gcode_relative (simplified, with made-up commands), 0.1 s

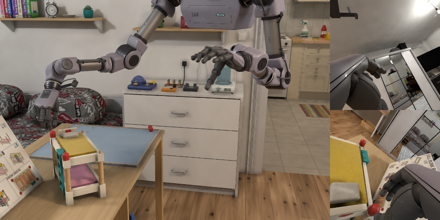R 613 -371 223, 0 0 -100, 89 45 0, 31, tips 15 23 125, 23 70 125, 5 70 125, -11 40 66, -27 38 59. L 476 232 478, 80 -27 -54, -56 -1 -83, 96, tips 15 12 123, 26 -105 124, 5 -106 125, -16 -106 122, -40 -102 103. Base. Camera 1386 816 679, -75 -60 -28, -62 78 0

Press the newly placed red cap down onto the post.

T1 G91 G1 X0.0 Y0.0 Z0.0 A0.0 B0.0 C0.0 S31.1
